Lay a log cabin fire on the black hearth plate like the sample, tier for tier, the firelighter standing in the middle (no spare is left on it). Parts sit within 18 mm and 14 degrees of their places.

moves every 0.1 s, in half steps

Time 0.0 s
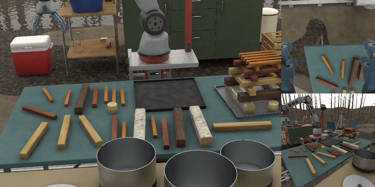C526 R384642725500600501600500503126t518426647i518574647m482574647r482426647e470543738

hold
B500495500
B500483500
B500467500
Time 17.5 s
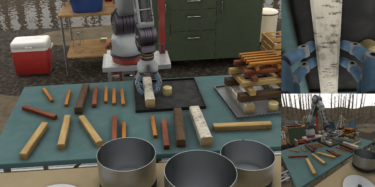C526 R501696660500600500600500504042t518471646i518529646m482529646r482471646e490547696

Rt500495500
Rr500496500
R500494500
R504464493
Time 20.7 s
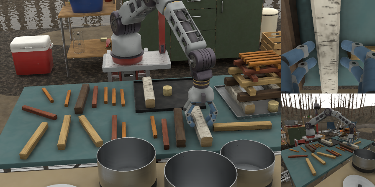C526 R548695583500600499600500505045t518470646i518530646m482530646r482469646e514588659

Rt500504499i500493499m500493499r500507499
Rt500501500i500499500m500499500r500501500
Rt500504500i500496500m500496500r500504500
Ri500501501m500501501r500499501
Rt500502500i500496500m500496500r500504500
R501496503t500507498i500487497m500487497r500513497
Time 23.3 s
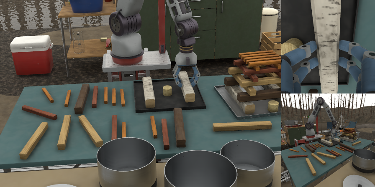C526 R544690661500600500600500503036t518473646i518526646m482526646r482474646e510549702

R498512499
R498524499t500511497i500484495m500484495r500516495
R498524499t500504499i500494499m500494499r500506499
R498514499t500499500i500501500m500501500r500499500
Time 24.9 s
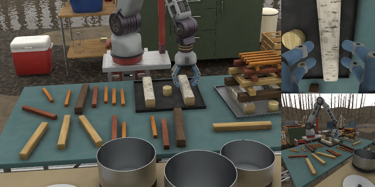C526 R542687654500600500600500503050t518467646i518533646m482533646r482468646e508549700

R479484394500504500500t500501500i500499500m500499500r500502500
R478486392500504500500t500499501r500498501
R480490393500504500500r500495501
R480492393
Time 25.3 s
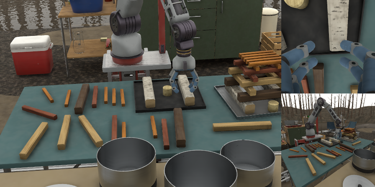C526 R538683631500600501600500500047t518468647i518531646m482531646r482469647e505554689

R480494393497504501500
R478494392
R478496392500504500500
R478500392500504500500
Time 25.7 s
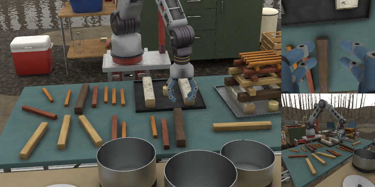C526 R533682608500600500600500497048t518468647i518531646m482532646r482468647e504562677

R482504394
R482508401497502501500
R485516421
R490520444498502499500
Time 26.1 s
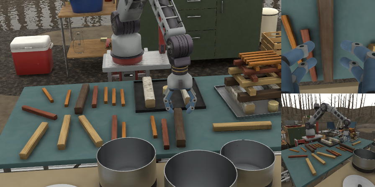C526 R529684587500600500600500496048t518468647i518531646m482532646r482468647e502574665

R495514472
hold
hold
R500500500
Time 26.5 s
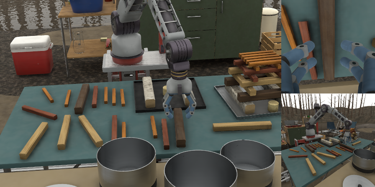C526 R528686584500600500600500495048t518468647i518531646m482532646r482468647e502577662

R500504500
R501526498
R501548498
R500550500
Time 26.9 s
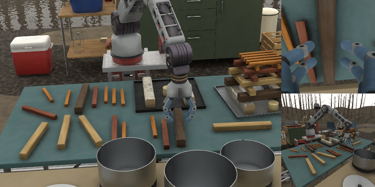C526 R529691583500600500600500495048t518468647i518531646m482532646r482468647e503580660

R500538500t500502500i500499500m500499500r500502500
R500524500t500506500i500495500m500495500r500505500
R500514500t500509500i500492500m500492500r500509500
Rt500506500i500494500m500490500r500505500
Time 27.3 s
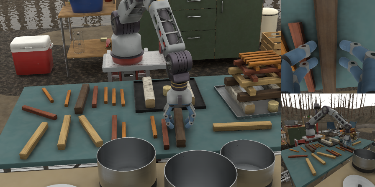C526 R529697583500600500600500495038t518473647i518528646m482528646r482472647e503583659

Rt500506500i500496500m500496500r500505500
R500500500t500501500i500496500m500496500r500504500
Rt500506498i500493498m500493498r500508498
Rt500512496i500484495m500484495r500516495
Rt500517494i500478492m500477491r500523491
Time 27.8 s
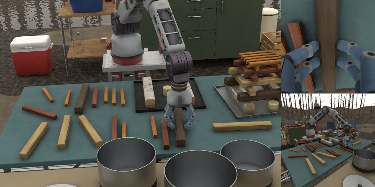C526 R529697583500600500600500495029t518478646i518523646m482523646r482478646e503583659

R499494502t500516494
R499466506500504500500
R498438515500508500500r500521492
R499434538500520500500
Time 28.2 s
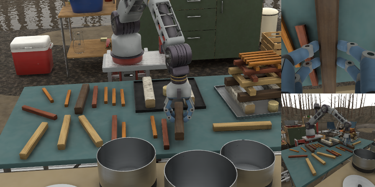C526 R528689586500600500600500490028t518478646i518523646m482523646r482478646e503578661

R497450563502532501500
R494464577500538500500
R494474581500538500500
R494478584502538501500
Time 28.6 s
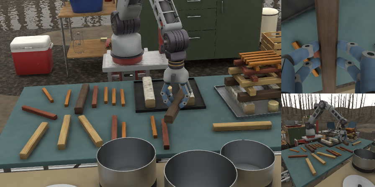C526 R527682602500600499593500464028t518478646i518523646m482523646r482478646e501565673

R494482584502538501500
R494484584500538500500
R494488584500538500500
R494490584503538499500
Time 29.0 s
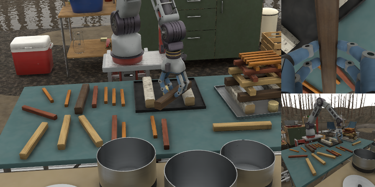C526 R526679620500600499579500439028t518478646i518523646m482523646r482478646e499555685

R493490586503538499500
R493492586500538500500
R495494587500536500500
R496494585502536501500
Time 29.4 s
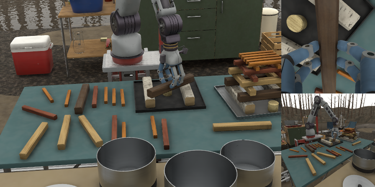C526 R525678639500600499559500419028t518478646i518523646m482523646r482478646e497547697

R494494584502538501500
R493498586500538500500
R493498586501538498500
R495500587501538498500
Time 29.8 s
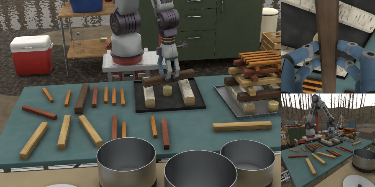C526 R523677657500600500534499406028t518478646i518523646m482523646r482478646e495542709

R494502584502538501500
R494506584502538501500
R495508582500536500500
R495514571500526500500
